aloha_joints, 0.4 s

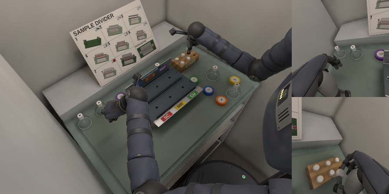R joints 7 22 11 104 -14 -99 62, 454 -487 145, 0 0 -100, 21 -98 0, 10, tips 18 29 107, 18 63 108, 6 44 63, -10 42 56, -22 41 51. L joints 55 15 -73 81 20 -76 83, 613 14 148, 3 -13 -99, -97 -26 0, 68, tips 15 -5 124, 24 -88 125, 6 -88 125, -10 -40 66, -21 -39 60. Torso joints 831. Base. Camera 294 348 836, 29 -53 -80, -91 -40 -6
[0.955, 0.262, -1.282, 1.422, 0.358, -1.322, 1.456, 0.71, 0.015, -0.005, 0.124, 0.024, -0.088, 0.125, 0.006, -0.088, 0.125, -0.010, -0.040, 0.066, -0.021, -0.039, 0.060, 0.121, 0.386, 0.193, 1.809, -0.239, -1.723, 1.087, 0.10, 0.018, 0.029, 0.107, 0.018, 0.063, 0.108, 0.006, 0.044, 0.063, -0.010, 0.042, 0.056, -0.022, 0.041, 0.051, 0.831, 0.000, 0.000, 0.000]

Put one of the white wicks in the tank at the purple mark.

[0.956, 0.260, -1.283, 1.420, 0.355, -1.324, 1.457, 0.70, 0.015, -0.006, 0.124, 0.024, -0.088, 0.125, 0.006, -0.088, 0.125, -0.010, -0.040, 0.066, -0.021, -0.039, 0.060, 0.227, 0.240, 0.007, 1.798, -0.421, -1.869, 1.222, 0.00, 0.017, 0.033, 0.104, 0.019, 0.056, 0.104, 0.006, 0.045, 0.063, -0.011, 0.044, 0.055, -0.021, 0.041, 0.052, 0.831, 0.000, 0.000, 0.000]
